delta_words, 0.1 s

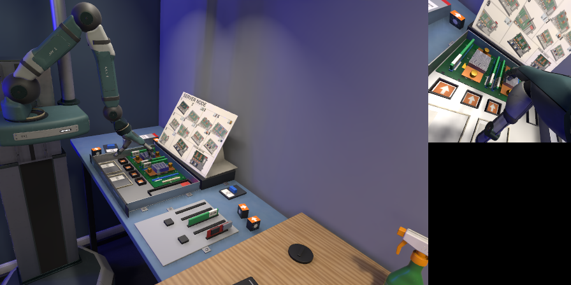R -310 622 1174, -15 99 -6, 92 16 36, 96, tips 15 -29 113, 21 122 113, 4 123 114. Base. Camera 1548, 4 40 92, 100 -9 0

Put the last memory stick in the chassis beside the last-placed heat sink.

R right 1 near 1t501500499i500499500m500500500 B518500499
